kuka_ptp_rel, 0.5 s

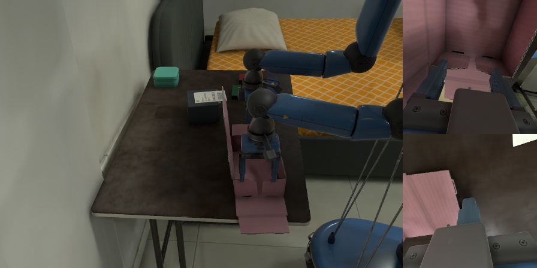R joints 18 3 90 0 -90 -9, 446 -335 26, 5 -1 -100, -17 -99 0, 0. L joints -23 19 79 -1 -97 -77, 514 32 80, 2 1 -100, -98 18 -1, 75. Torso joints 716. Camera 763 883 828, -10 -82 -57, -99 15 -4

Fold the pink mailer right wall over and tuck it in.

R: PTP_REL {A1 -1.71, A2 -0.20, A3 -0.28, A4 -0.09, A5 0.49, A6 1.71}
R: GRIP(0.1)
L: GRIP(76.3)
